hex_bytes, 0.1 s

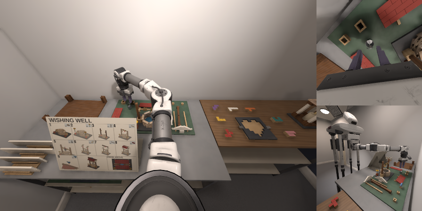R -235 540 611, 0 100 0, 91 0 -42, 42. Base. Camera 642, 0 70 72, 100 0 0

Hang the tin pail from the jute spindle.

7FC8088748008008009EC800800800
